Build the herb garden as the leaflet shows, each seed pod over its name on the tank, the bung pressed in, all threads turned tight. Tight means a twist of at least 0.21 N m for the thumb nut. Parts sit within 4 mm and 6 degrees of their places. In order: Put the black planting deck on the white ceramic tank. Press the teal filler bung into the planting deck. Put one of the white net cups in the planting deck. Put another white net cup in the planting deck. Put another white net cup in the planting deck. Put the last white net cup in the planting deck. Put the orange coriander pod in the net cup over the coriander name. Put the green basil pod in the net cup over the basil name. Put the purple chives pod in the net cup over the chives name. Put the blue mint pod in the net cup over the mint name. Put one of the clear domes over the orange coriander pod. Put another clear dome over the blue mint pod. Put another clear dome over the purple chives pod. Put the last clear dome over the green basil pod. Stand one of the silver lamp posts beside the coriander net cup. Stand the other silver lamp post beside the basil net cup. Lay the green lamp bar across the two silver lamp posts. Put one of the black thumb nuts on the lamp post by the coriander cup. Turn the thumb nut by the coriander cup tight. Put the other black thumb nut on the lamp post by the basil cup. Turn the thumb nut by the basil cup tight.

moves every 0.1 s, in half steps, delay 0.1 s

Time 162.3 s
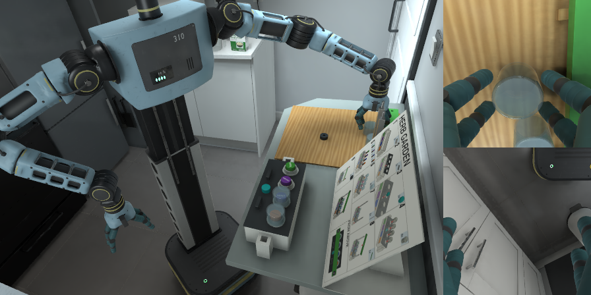C539 R400696390500600500581500558112t519434631i519566631m481566631r481434631e343590390 L617683482500600500588500452041t518528631i519471632m481471631r481528631e555600516

Lt500495498i500509497m500510497r500492497
Lt500491497i500515495m500516495r500486495
Lt500489497i500515495m500517495r500484495
hold
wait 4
L496484502
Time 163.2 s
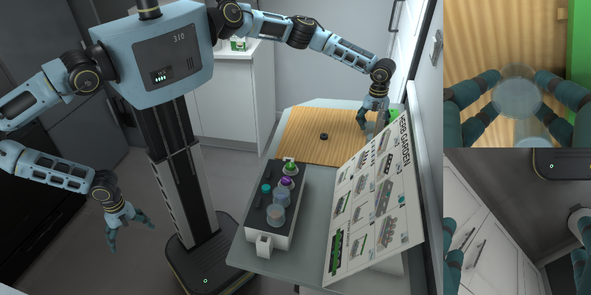C539 R400696390500600500581500558112t519434631i519566631m481566631r481434631e343590390 L617683481500600500588500452031t518524631i519477631m481476631r481524631e555600516

L494468500
L480440493
L461420485
L432414468
L409422456
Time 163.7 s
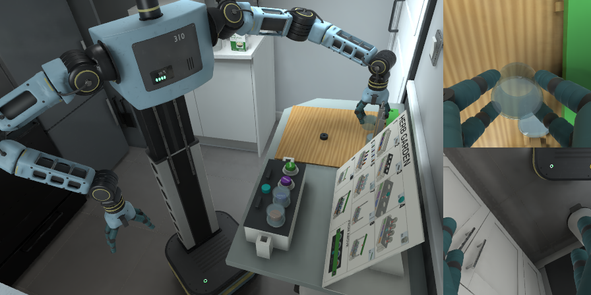C539 R400696390500600500581500558112t519434631i519566631m481566631r481434631e343590390 L613674480501600501588500453031t518524631i519477631m481476631r481524631e555595522

L392436444499500502500
L383448439
L383456434
L381464429
L384470426
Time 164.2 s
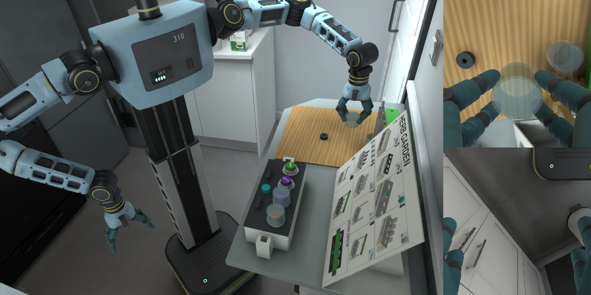C539 R400696390500600500581500558112t519434631i519566631m481566631r481434631e343590390 L591661467501600500588499453031t518524631i519477631m481476631r481524631e553584530

L385474422
L386478418
L389480415
L390484413e513552442
L394486412
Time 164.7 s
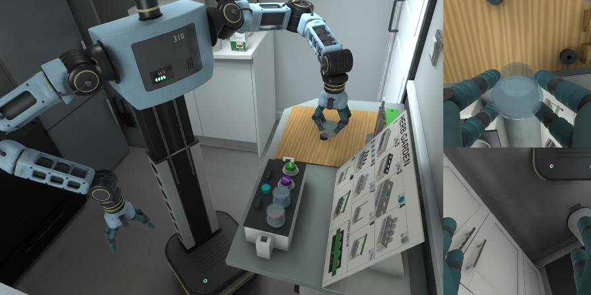C539 R400696390500600500581500558112t519434631i519566631m481566631r481434631e343590390 L567656450501600500588500453031t518524631i519477631m481476631r481524631e554589526

L397488408
L399490405
L400494401
L403496401
L405500399
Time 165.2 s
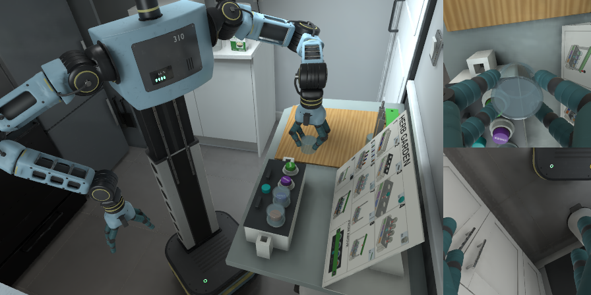C539 R400696390500600500581500558112t519434631i519566631m481566631r481434631e343590390 L545655430500600500588500453031t518524631i519477631m481476631r481524631e556602508

L410502402
L419506410
L435508423
L455512445
L472514468
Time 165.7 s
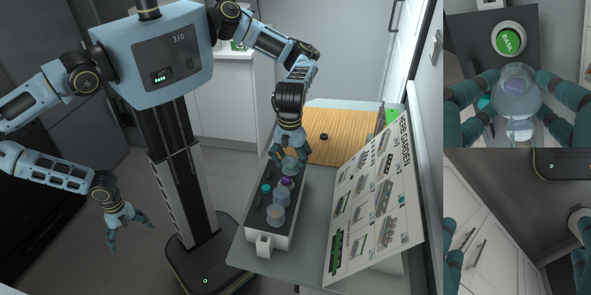C539 R400696390500600500581500558112t519434631i519566631m481566631r481434631e343590390 L528656410500600501588500453031t518524631i519477631m481476631r481524631e550611485

L489510485
L495504496
hold
hold
hold
hold
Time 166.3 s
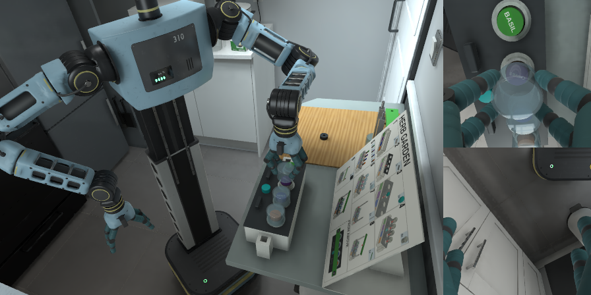C539 R400696390500600500581500558112t519434631i519566631m481566631r481434631e343590390 L525657407500600500588500453031t518524631i519477631m481476631r481524631e548612480

hold
L503500505
hold
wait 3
L500510503
L500522503
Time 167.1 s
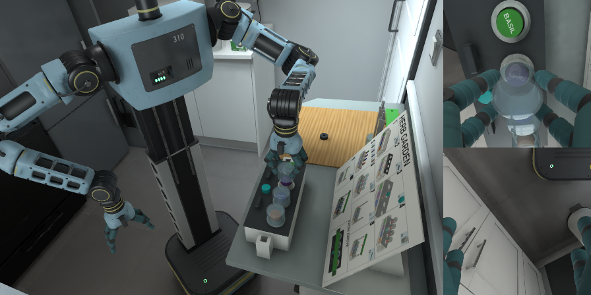C539 R400696390500600500581500558112t519434631i519566631m481566631r481434631e343590390 L526657407500600500588500452031t518524631i519477631m481476631r481524631e548612480

L500536503
L500542503
L499536504
L499526504
hold
